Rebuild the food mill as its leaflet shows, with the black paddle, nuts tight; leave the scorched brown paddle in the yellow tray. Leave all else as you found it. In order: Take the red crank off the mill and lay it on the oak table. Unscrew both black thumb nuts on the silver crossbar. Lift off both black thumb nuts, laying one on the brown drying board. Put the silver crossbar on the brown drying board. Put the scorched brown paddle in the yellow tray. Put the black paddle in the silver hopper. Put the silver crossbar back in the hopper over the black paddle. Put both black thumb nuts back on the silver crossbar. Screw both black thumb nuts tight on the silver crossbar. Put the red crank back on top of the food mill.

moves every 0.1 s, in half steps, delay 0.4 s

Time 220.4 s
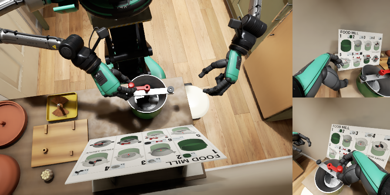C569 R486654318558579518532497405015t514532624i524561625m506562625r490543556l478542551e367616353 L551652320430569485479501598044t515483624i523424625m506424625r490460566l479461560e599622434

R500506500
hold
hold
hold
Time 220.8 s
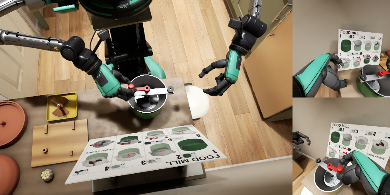C569 R486656318558579518532498405015t514532624i524561625m506562625r490543556l478542551e367617353 L551652320430569485479501598044t515483624i523424625m506424625r490460566l479461560e599622434

hold
R500498500499500504500
R502496500499500506500
R504496501501500506500
R502498500501500506500
R502498500498500508500
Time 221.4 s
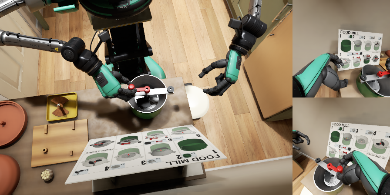C569 R486657318558579518532498405015t514532624i524561625m506562625r490543556l478542551e367617353 L551652320430569485479501598044t515483624i523424625m506424625r490460566l479461560e599622434

R502498500498500508500
R502500500
R500504500500498502500
R500506500
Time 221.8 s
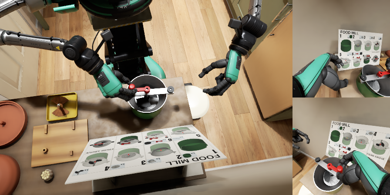C569 R487657318554582518532499405015t514532624i524561625m506562625r490543556l478542551e369615351 L551652320430569485479501598044t515483624i523424625m506424625r490460566l479461560e599622434

R500506500
hold
hold
hold
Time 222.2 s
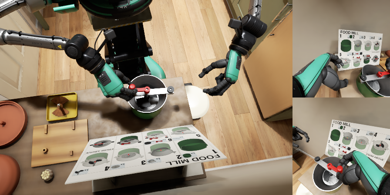C569 R487657318552584518533499406015t514531624i524560625m506562625r490543556l478542551e369615351 L551652320430569485479501598044t515483624i523424625m506424625r490460566l479461560e599622434

Rt501510497i499496499m500494498
Rt501500500i500500501m500499500
Rt500499500i500501500m500501500
Rt500499500i500502500m500502500
Rt500499500m500503500
R500498500t500498500i500503500m500503500
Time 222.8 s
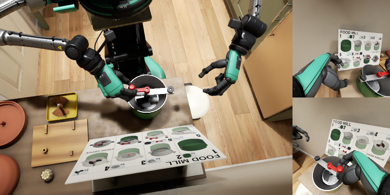C569 R487658318552584518533499406015t514531624i524561625m506562626r490543556l478542551e369615351 L551652320430569485479501598044t515483624i523424625m506424625r490460566l479461560e599622434

R492486498t500492500i500509500m500509500r500498503l500499503
R479472493500502500500t500489500i500513500m500511499r500497504e484488515
R454464488501508496500r500498507l501498506
R430468485502514490500t501495500m500505500
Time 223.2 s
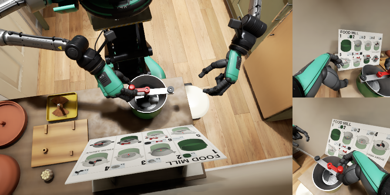C569 R487658318552584518533499406020t514529624i524563625m506565626r490543556l478542551e369615351 L551652320430569485479501598044t515483624i523424625m506424625r490460566l479461560e599622434

R404484481504524482500r500499503l500500503
R388498478505532478500r500500502l500500502
R390506478505532478500r500500502
R405506484504528480500r500500502
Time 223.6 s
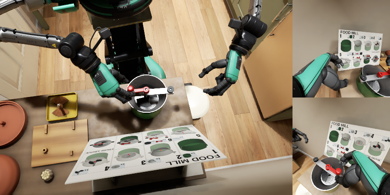C569 R480652316554583516529499404041t514519624i524575625m506575625r490540561l478540556e362616358 L551652320430569485479501598044t515483624i523424625m506424625r490460566l479461560e599622434

R433504488503520486500r500500502l501500501
R457502491502512492500
R478500495501506496500
R492500498l500500501
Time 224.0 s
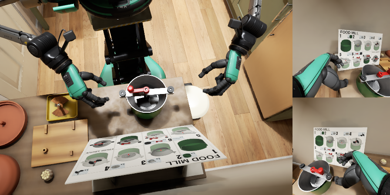C569 R459652311568574505508499400044t515518624i524576625m506577626r490540565l478539558e349625379 L551652320430569485479501598044t515483624i523424625m506424625r490460566l479461560e599622434

hold
hold
hold
hold
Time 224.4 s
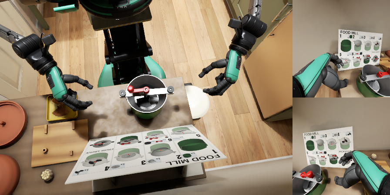C569 R451652310572569500500500400044t515518624i524576625m506577626r490540566l479539559e347627385 L551652320430569485479501598044t515483624i523424625m506424625r490460566l479461560e599622434

hold
hold
hold
hold
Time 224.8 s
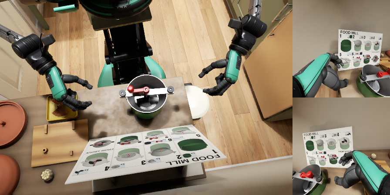C569 R451652310572570500500500400044t515518624i524576625m506577626r490540566l478539560e347627385 L551652320430569485479501598044t515483624i523424625m506424625r490460566l479461560e599622434

hold
hold
hold
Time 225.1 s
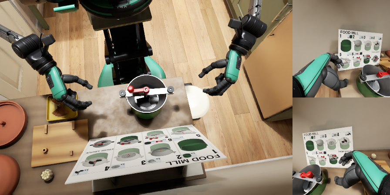C569 R451652310572570500500500400044t515518624i524576625m506577626r490540566l478539560e347627385 L551652320430569485479501598044t515483624i523424625m506424625r490460566l479461560e599622434

hold
hold
hold
hold
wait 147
done
